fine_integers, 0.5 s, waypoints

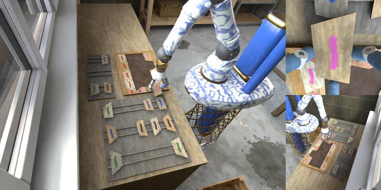R 377 -64 51, -2 -11 -99, 87 -49 4, 60, tips 0 -38 147, 32 18 147, -34 20 146. Base. Camera 702 587 781, -23 -61 -76, -96 25 10
37703,-6389,5083,26398,15356,-1097,5990,0,-3809,14706,3180,1837,14729,-3373,1966,14620,0,0,0

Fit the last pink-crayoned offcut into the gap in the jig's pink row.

33686,-26817,5065,25915,14968,-1908,5630,0,-3598,14664,2960,1514,14653,-3359,1912,14628,2,12,-1
